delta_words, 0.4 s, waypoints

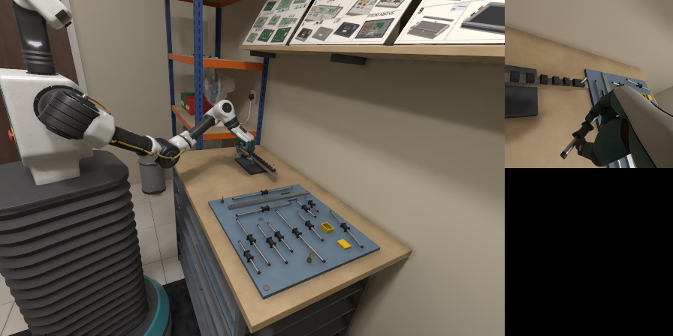R -1 404 1008, -1 100 0, 99 1 -16, 15, tips 15 26 124, 15 69 125, 6 44 67, -10 41 59, -21 41 54. Base. Camera 542, 4 42 91, 100 -9 0

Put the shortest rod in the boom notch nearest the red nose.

R away 1 tipaway 0 close 15t500505499i500496499m500500500r500500500l501500500 B572517607
